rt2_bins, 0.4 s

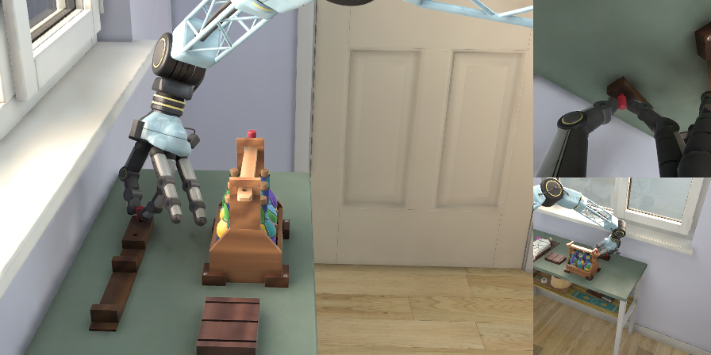R 896 -270 54, 24 37 -90, -78 62 5, 11, tips 0 -18 176, 30 124 157, 0 16 179, -30 125 157. Base. Camera 605 906 670, 5 -90 -42, -100 -5 1

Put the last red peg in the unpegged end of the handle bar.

0 126 133 164 128 129 131 255 128 143 121 128 118 135 128 107 116 128 118 136 128 128 128
